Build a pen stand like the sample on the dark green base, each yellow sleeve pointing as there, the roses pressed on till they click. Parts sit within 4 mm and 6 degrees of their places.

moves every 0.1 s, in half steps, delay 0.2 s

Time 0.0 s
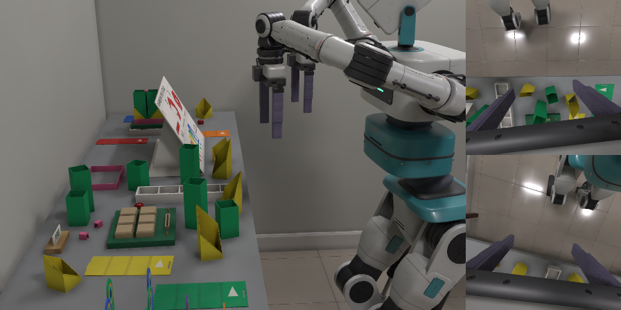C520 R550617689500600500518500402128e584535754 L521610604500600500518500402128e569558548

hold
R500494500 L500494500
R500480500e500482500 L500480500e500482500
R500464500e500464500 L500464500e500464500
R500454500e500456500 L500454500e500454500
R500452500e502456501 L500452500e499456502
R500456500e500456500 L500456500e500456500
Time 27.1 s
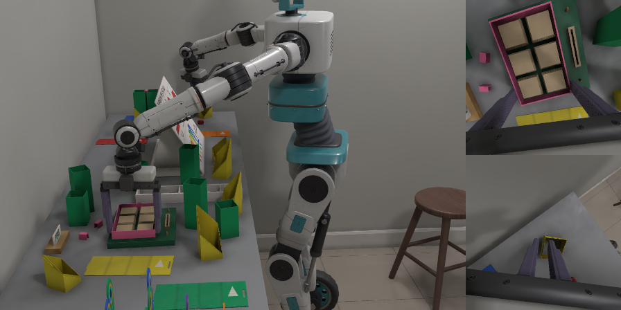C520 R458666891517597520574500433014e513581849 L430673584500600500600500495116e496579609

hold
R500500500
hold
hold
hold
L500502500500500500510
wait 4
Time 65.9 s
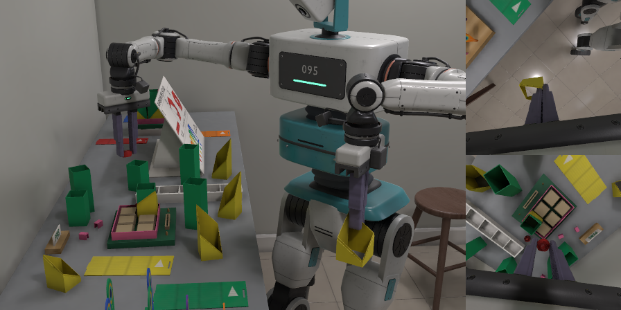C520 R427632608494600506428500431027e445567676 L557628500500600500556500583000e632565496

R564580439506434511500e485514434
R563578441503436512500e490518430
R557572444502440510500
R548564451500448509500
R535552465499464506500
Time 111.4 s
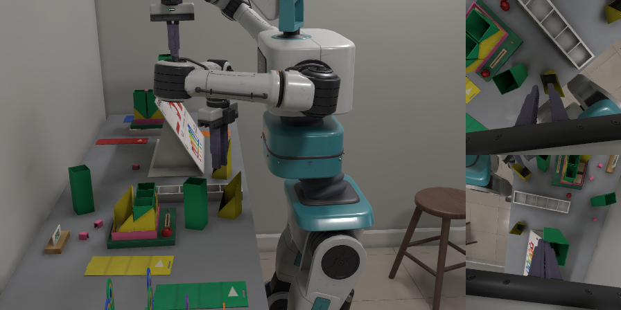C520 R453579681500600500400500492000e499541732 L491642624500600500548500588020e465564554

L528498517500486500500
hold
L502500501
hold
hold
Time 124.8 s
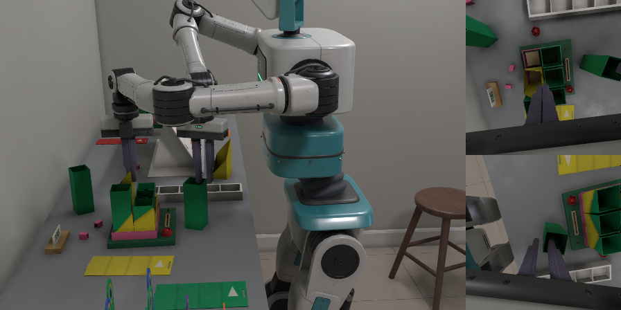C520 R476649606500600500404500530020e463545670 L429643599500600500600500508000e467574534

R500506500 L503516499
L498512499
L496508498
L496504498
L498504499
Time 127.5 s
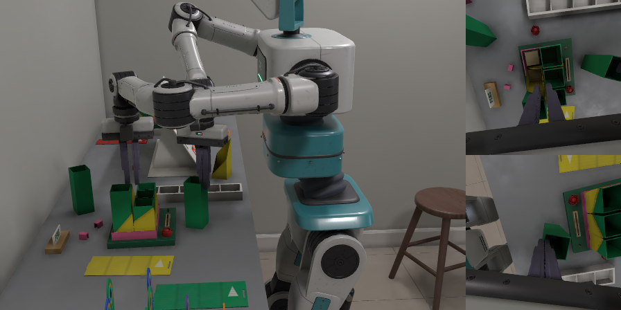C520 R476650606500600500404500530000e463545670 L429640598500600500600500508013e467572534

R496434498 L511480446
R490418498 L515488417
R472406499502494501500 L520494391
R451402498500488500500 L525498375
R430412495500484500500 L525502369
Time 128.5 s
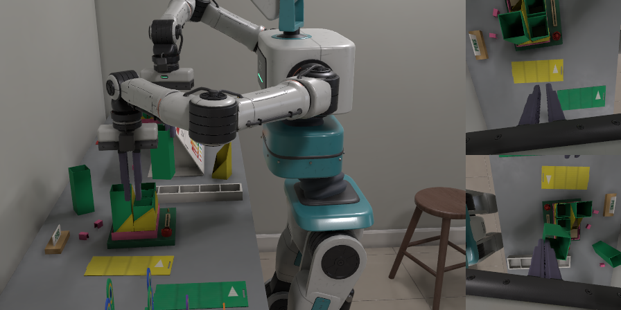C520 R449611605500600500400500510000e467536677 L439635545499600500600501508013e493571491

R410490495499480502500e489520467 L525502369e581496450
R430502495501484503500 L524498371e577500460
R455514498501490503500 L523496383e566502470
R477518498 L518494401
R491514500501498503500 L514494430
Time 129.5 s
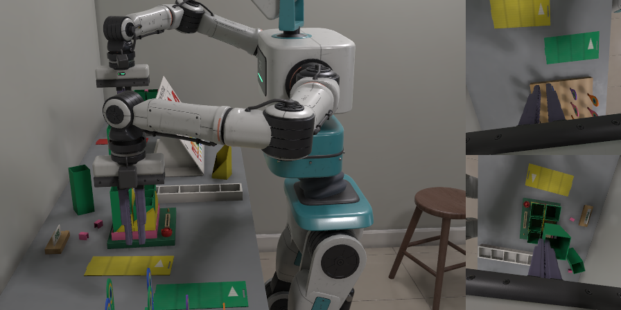C520 R427610603500600500400500492000e464543669 L448634498500600500600500508013e520571477

R499512497 L500500500
R500524496
R502532496
R501530498
R503534497
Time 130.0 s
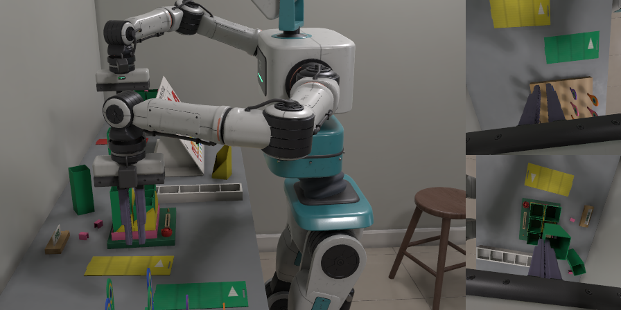C520 R427615603500600500400500493000e463545669 L448634498500600500600500508013e520571477

R506538496
R507540494
R507540494
R504540495
R503540499
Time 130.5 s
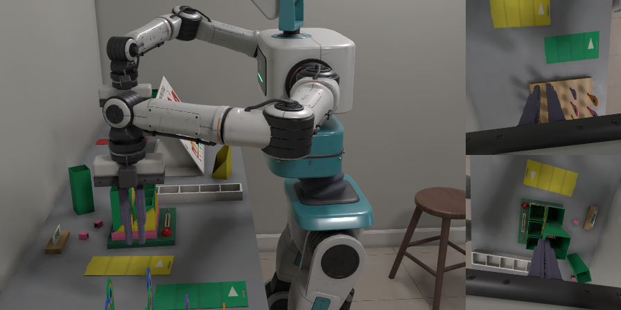C520 R429625602500600500400500493000e462549668 L448634498500600500600500508013e520571477

R500540500
R500540500
R500540500
R499536502
R497530503
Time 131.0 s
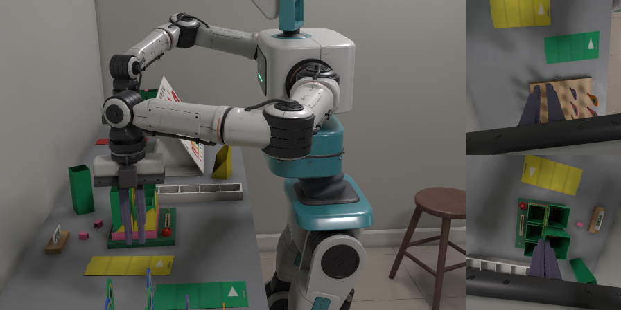C520 R429636602499600500400499493000e460554668 L448634498500600500600500508013e520571477

R497524503
R497520503
R497520501
R497518501
R499516502
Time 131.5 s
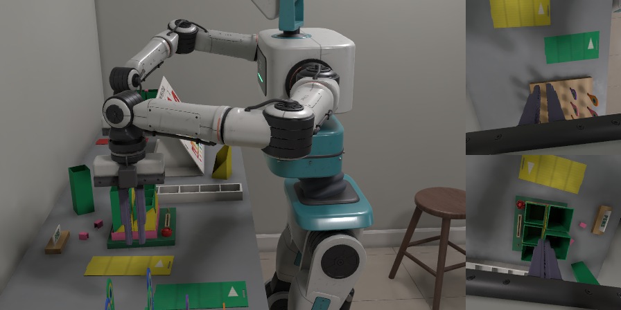C520 R428643602500600500400500493000e459558668 L448634498500600500600500508013e520571477

R500514500
R501516498
R500514500500500500500
R500510500
hold
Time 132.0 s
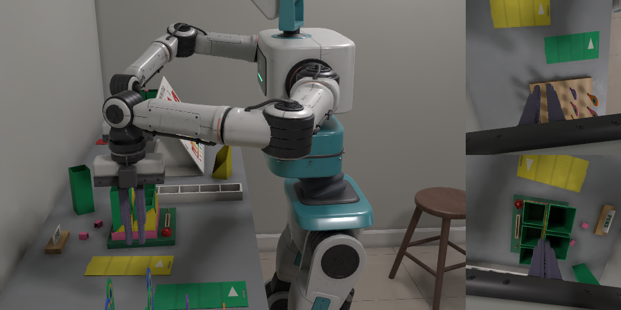C520 R428647602500600501400500493000e459560668 L448634498500600500600500508013e520571477

hold
hold
R500500500500500500513
hold
hold
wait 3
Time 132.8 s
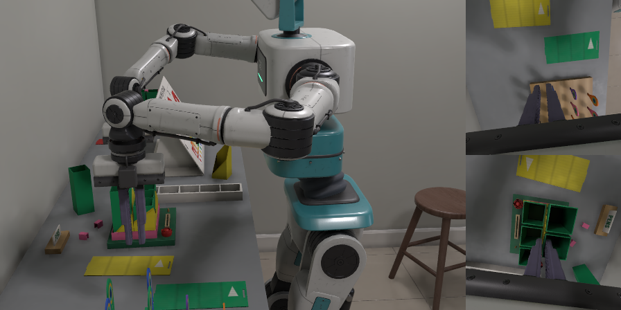C520 R428648602500600501400500493013e459561668 L448634498500600500600500508013e520571477

R500490500 L494502508502496501500
R500476500 L488506523502490501500
R500460500 L475510546504482500517
R500450500 L460510570506474501500
R502454510 L446510592505464502500
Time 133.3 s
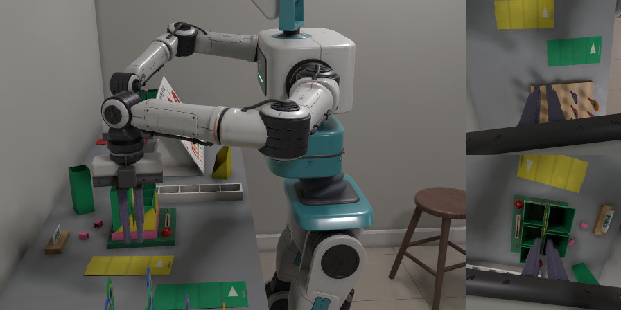C520 R428644602499600500400499492013e459559668 L446635502500600501599500513013e518571477

R508470526e506474527 L438508610507456503500e427498538
R516486549e507476549 L434504620509454504500e423496545
R522496573 L431500621509452504500
R529502594 L431502621508452506500
R535508609 L431506621508452508500
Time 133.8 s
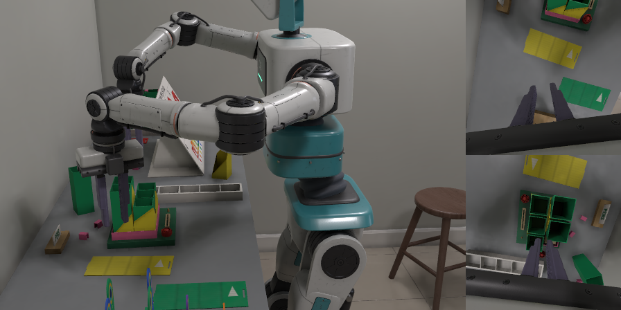C520 R431635612499600500400499492013e461552679 L428637533496600508585500553030e496572489

R536510616 L432508619507452510500
R537512619 L431512616507452510500
R537512619e552500604 L429520615507452510500
R537510619501500498500e561504599 L430530613507454510500e444510591
R538510617e570510599 L436546605504456511500
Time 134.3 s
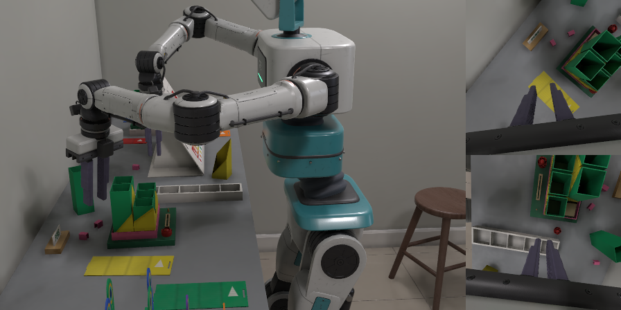C520 R440638640499600500400499492013e468551704 L411639562486599510557500582030e480573505

R538510617 L440566596504460511500
R535508609 L453582576502468510500
R529506594 L467590549501478507500
R522502573 L481582524500488504500
R517498551 L490564507501494503500
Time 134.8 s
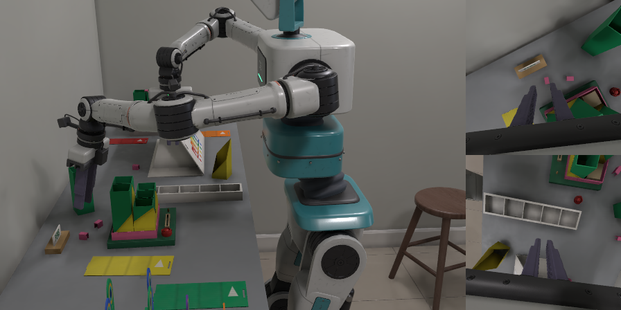C520 R450640674499600499400499492013e493557734 L396658589476597506523500597030e467582535

R510498531 L496538498
R503500512 L497516497
hold
hold
hold
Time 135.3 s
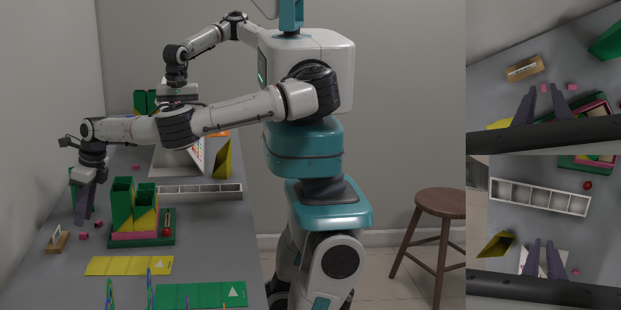C520 R453640681500600500400500492013e499559738 L394667590475597506521500598030e467587538

L501512498500502500500
L501526498
L501534498500504500500
L500536500
L501534498499502502500
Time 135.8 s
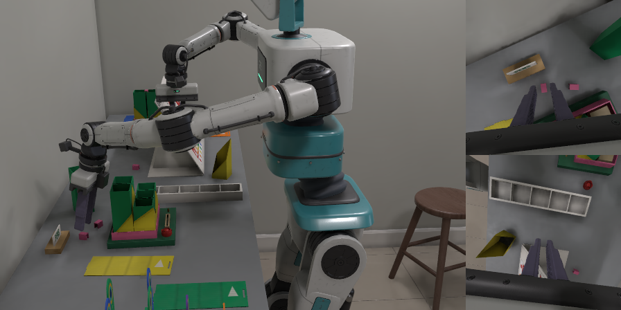C520 R453640681500600500400500493013e499559738 L395672589475597506523500597030e468590539

L500528500499500502481
L501516498500500500500
hold
hold
hold
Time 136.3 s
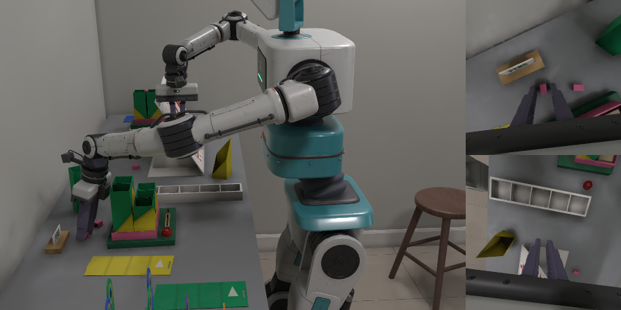C520 R453640681500600500400500493013e499559738 L395678589475597506523500597030e468593540

hold
hold
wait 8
L500490500
R499500497 L500478500
R492508488500504500500 L499464502
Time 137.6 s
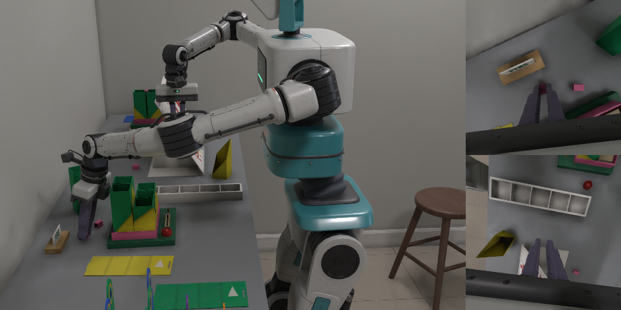C520 R453640681500600500400500493013e499559738 L395677589475597506523500597013e468592540

R482518470500508500531 L500452500
R468530449500512500500e440488458 L500432500
R455538430500516500500e422488439 L500412500
R447548413500520500500e410498421 L502398501
R439554401500522500500e408512407 L511396500498496499500
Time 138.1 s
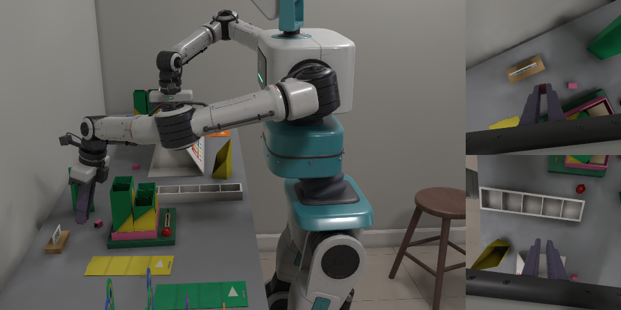C520 R446646671500600501400500501013e487557729 L395661589474596506523500597013e467584536

R437558396497524501500e416522399 L533400504500490500500
R438558398497524501500 L558412508501482498500
R443552407499520502500 L580432511501474498500
R452548422498518504500 L595452513499470497500
R466542448498512504500 L588478513499472497500
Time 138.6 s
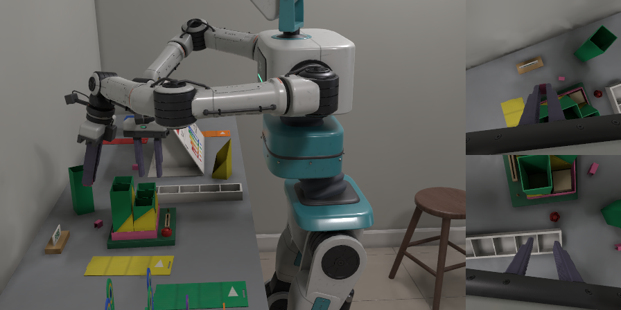C520 R430661644502600501402501522044e465564702 L406636591473596503511500599013e468571528

R479532469499508502500 L572498510499476497500
R489516486 L545518507499484497500
L523526503500492500500
L510518502
L502506501
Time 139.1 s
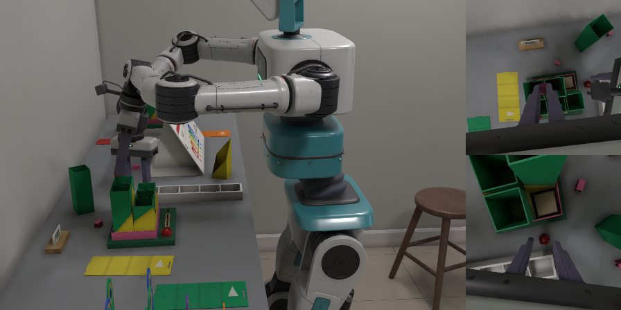C520 R425668636501600500404501529044e461569692 L422636593474596498492500600013e469570526

hold
hold
R500512500
R500526500 L500502500
R500536500 L500508500
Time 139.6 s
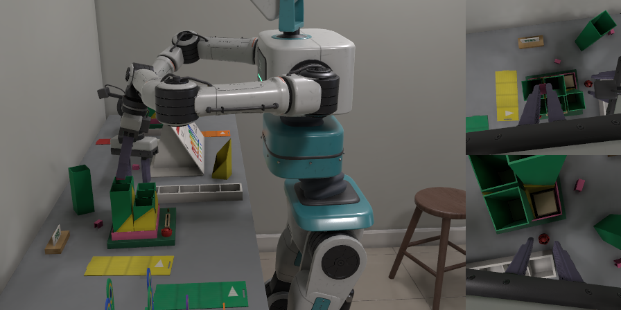C520 R425668636500600500404500529044e461569693 L423636593474596498492500600013e469570526

R500538500 L501514498501500498500
R500534500499498502500 L501514498
R500528500499498502476 L501512498
R500516500 L501508498
hold
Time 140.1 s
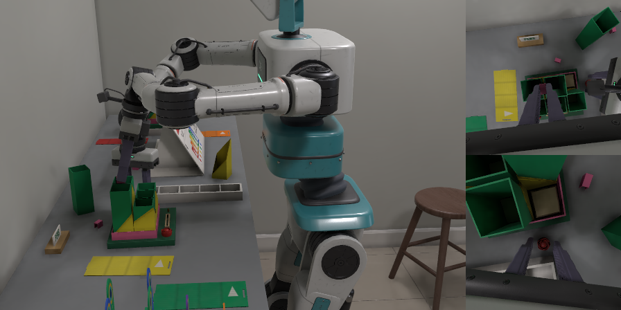C520 R425678636500600500404500528044e461575691 L423639593474597498492500600013e469572525

L501502503
L500504504
L500504500
hold
L501502498
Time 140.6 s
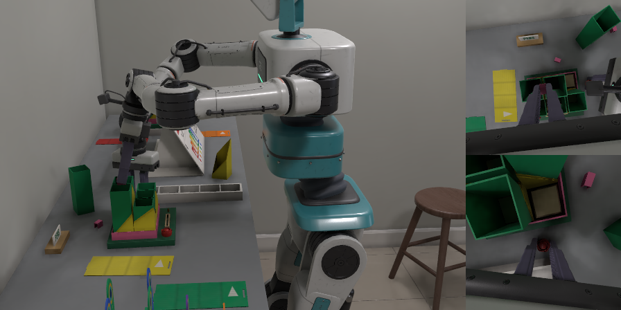C520 R425679636500600500404500528027e461575691 L423640593475597498492500600013e469572526

L500504500
L499508502
L499512502
L500512500
L500508500
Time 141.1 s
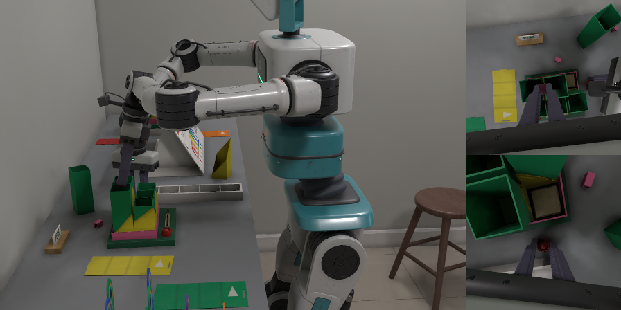C520 R425679636500600500404500528027e461575691 L423642593475597498492500600013e469573526

L500504500
L500502500
hold
hold
L500500500500500500511
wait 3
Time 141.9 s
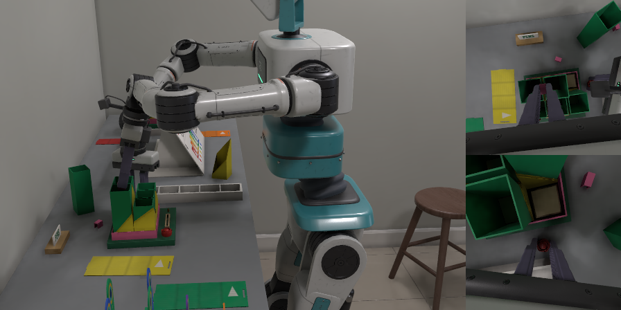C520 R425679636500600500404500528027e461575691 L423643593474597498492500600013e469574525

hold
hold
L500490500
L500474500
R500494500 L499462497
R500482500 L501458492500504500500
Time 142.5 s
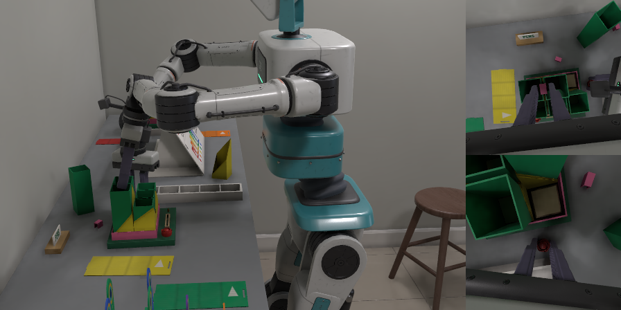C520 R425679636500600500404500528027e461575691 L423642593474597498492500600024e469573525

R500468500 L505466474501510498506e513474471
R501452498e504470506 L506476446503518497500e524484441
R498432499e503456508 L509486414505526493500
R498408499e506446511 L514492390506536492500
R509406495501510498500e510448513 L518500379505542489500
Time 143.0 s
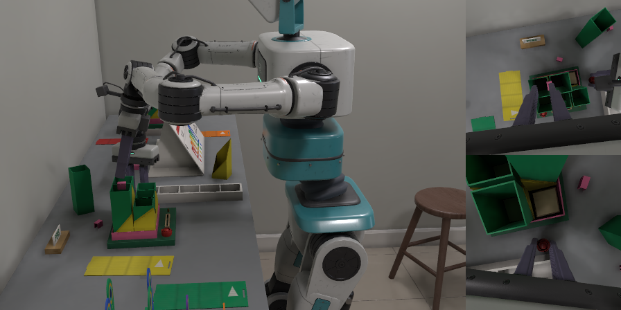C520 R425670636500600500404500528027e461568693 L424632585476597502503498600030e475568513

R518412488501528498500 L518500375505542489500
R533434480501548498500 L518502370503544488500
R544456469500566500500 L519502368501544487500
R552474466500578500500 L519502368500544489500
R557486464501584498500e502470481 L520504367500544489500
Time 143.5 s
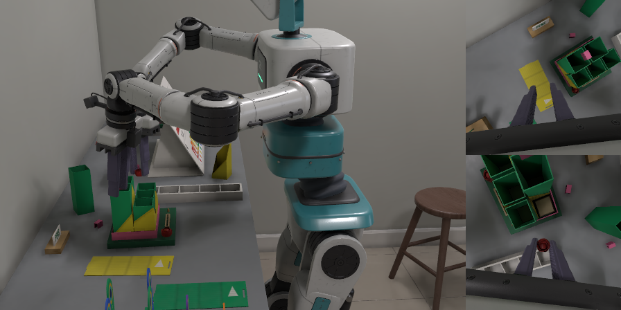C520 R430648632500600500415500552027e464556695 L429632551489598514540492591030e494571490

R556494463501582498500e500474476 L518504366500544489500
R553500464500578500500e499478473 L518502366499546488500
R545508472500566500500e498484475 L518502366497546488500
R533512480498552499500e498490479 L518500366496544489500
R522524486499532497500e496504485 L516500374495542491500
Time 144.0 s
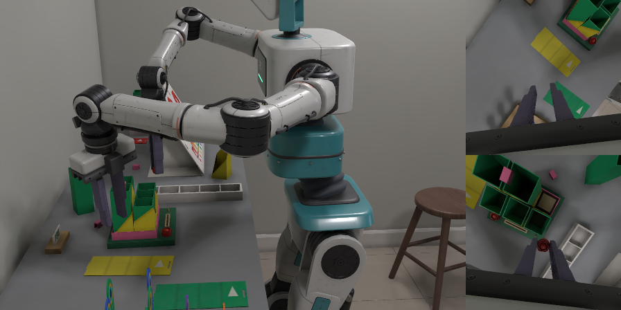C520 R443646623500600500467499594027e464550690 L433633518504599517569485571030e502572484

R510542493500514500500 L515500386495538491500
R501564498500504500500 L512498409494530493500
R498580499 L507496435493522495500
R499578502 L501496463495514498500
R500558500 L499498487
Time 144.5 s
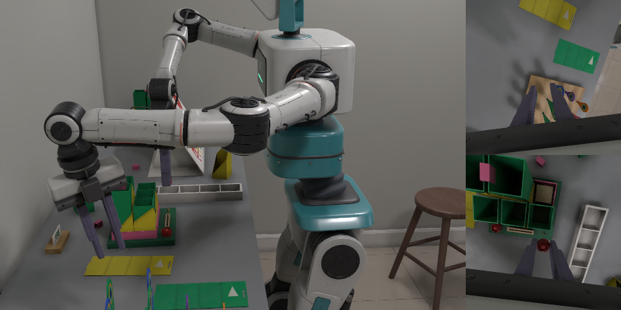C520 R448657620500600500493500600027e461556684 L439633484518598511589479541030e501571485

R500534500 L500500496
R500514500
hold
L499500502
hold
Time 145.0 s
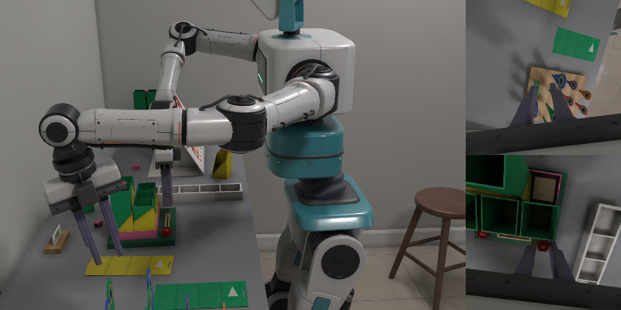C520 R448669620500600500493500600027e460561682 L439632481519598508590479538030e500571486

R500502500
R500508500
R501512503
R499510502
R500510500
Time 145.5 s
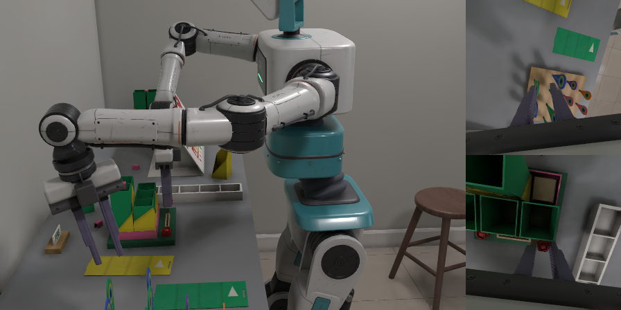C520 R448670620500600500493500600027e460562682 L439632481519598508590480538030e500571486

R501512498
R501512498
R500510500
R500512500
R501512498
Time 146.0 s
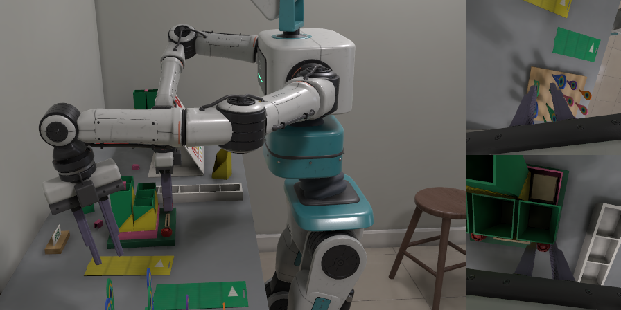C520 R448673621500600500493500600027e459563682 L439632481519598508590480538030e500571486

R501510498
R501508498
R501510498
hold
hold
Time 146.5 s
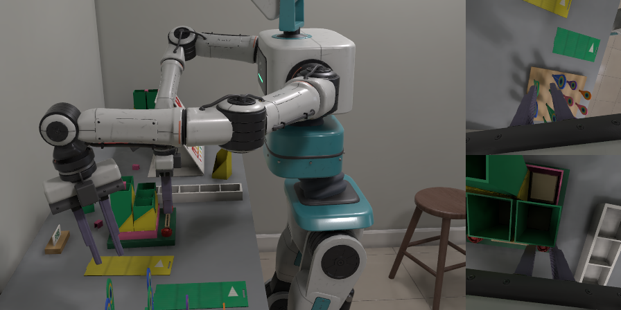C520 R448674621500600500493500600027e459564681 L439632481519598508590480538030e500571486

R500500500500500500500
hold
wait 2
R498500499500500500510
hold
hold
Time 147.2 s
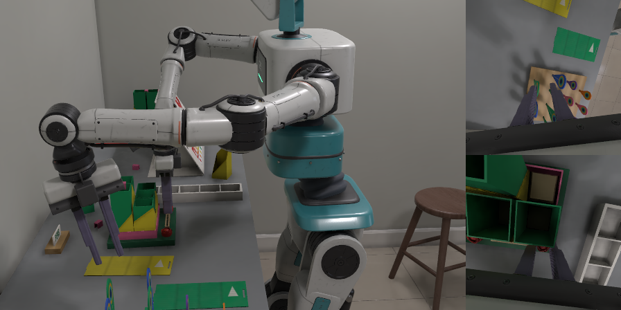C520 R448675621500600500493500600027e459565681 L439632481519598508590480538030e500571486

hold
hold
R502492501
R503478499
R503454499
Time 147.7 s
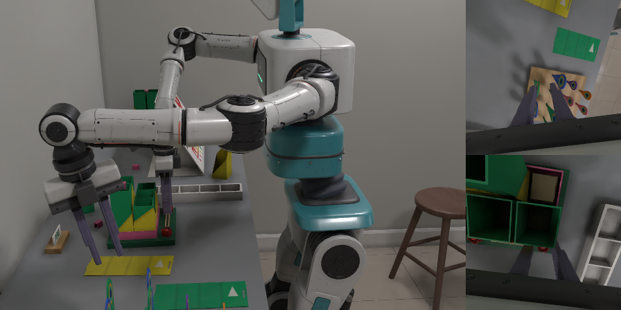C520 R448674621500600500493500600037e459564681 L439632481519598508590480538030e500571486

R503428499
R500412500
R500410500
R498426499499498497500
R493446497501496498483
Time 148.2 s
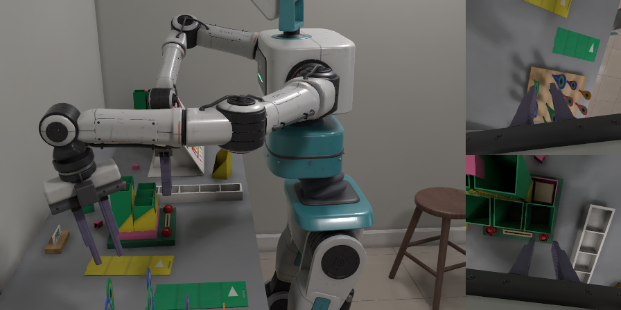C520 R448657620499600500493500600037e461556685 L439632481519598508590480538030e500571486

R478456490500486500500
R461456480500472500500
R445456476500464500500
R436456472500458500500
R441466474500462500500
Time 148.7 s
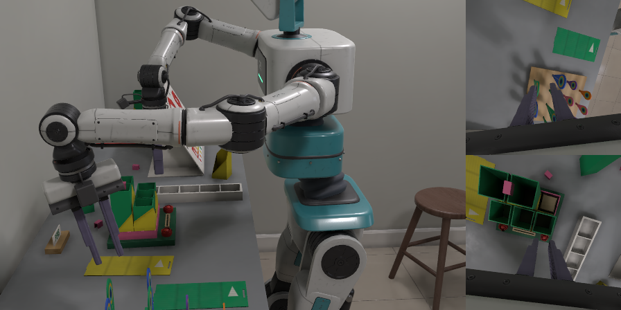C520 R440641617500600500474500597020e463550684 L439632481519598508590480538030e500571486

R456480481500472500500
R474492489499482502500
R491496496
hold
hold
